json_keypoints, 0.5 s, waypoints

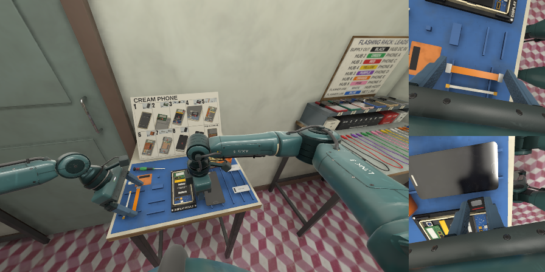R 396 -50 34, 0 0 -100, -100 -9 0, 27. L 416 169 37, 0 -50 -87, -100 -1 1, 102. Base. Camera 116 -16 480, 80 -14 -58, -18 -98 0
{"right": {"points": [396.4, -49.7, 154.3, 420.1, -47.5, 34.4, 372.8, -51.8, 34.3]}, "left": {"points": [415.8, 229.3, 140.8, 354.6, 168.5, 37.4, 476.9, 170.2, 36.3]}, "base": [0.0, 0.0, 0.000]}

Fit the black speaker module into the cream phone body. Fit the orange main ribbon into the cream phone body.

{"right": {"points": [396.7, -31.9, 158.2, 413.6, -17.9, 38.0, 377.8, -45.8, 38.3]}, "left": {"points": [415.8, 229.4, 140.6, 355.8, 168.6, 37.2, 475.6, 170.2, 36.1]}}
